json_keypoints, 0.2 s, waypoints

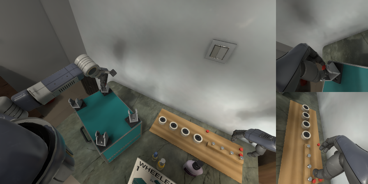R 458 -346 163, 0 -1 -100, 66 75 0, 57, tips 15 11 125, 23 82 126, 6 83 125, -10 40 66, -21 39 60. L 527 402 244, -2 10 -99, -98 -21 0, 4, tips 16 -32 125, 16 -58 126, 6 -44 66, -10 -41 59, -22 -40 53. Base. Camera 107 29 740, 63 24 -74, 36 -93 0
{"right": {"points": [457.7, -345.0, 282.8, 432.9, -374.9, 162.9, 483.4, -317.2, 162.6], "thumb": [15.2, 10.8, 124.7], "index": [23.4, 82.3, 125.5], "middle": [6.1, 82.7, 125.2], "ring": [-9.8, 40.3, 65.9], "little": [-21.2, 38.8, 59.9]}, "left": {"points": [529.6, 389.8, 363.2, 515.5, 399.8, 243.8, 538.9, 404.8, 243.9], "thumb": [15.5, -31.9, 124.9], "index": [15.7, -58.1, 125.9], "middle": [6.4, -43.7, 66.5], "ring": [-10.3, -41.5, 58.8], "little": [-21.6, -40.4, 53.5]}, "base": [0.0, 0.0, 0.000]}

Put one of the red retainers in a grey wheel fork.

{"right": {"points": [457.4, -345.0, 282.9, 432.6, -375.0, 163.0, 483.2, -317.2, 162.7], "thumb": [15.4, 10.2, 124.8], "index": [23.4, 82.5, 125.6], "ring": [-9.9, 40.4, 65.1], "little": [-20.9, 38.7, 59.9]}, "left": {"points": [530.0, 390.2, 348.8, 517.9, 400.6, 229.4, 537.4, 404.9, 229.5], "thumb": [15.8, -40.0, 123.0], "index": [16.8, -50.2, 123.5], "middle": [6.3, -43.6, 66.2], "ring": [-10.5, -41.7, 58.4], "little": [-21.2, -40.3, 53.4]}}
